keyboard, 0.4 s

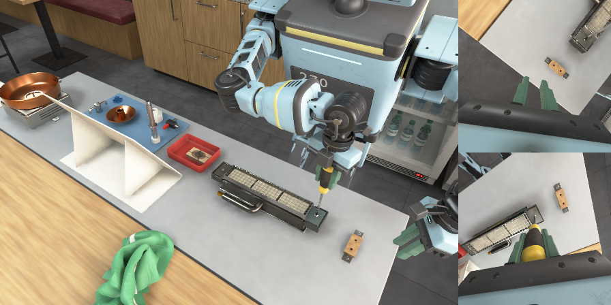R 238 606 566, -1 100 0, 65 0 -76, 29. L 379 651 401, -37 93 7, 16 -1 99, 24. Base. Camera 802, -1 67 74, 100 1 0

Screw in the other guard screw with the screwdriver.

R> a1 r7 s1 e15 x29
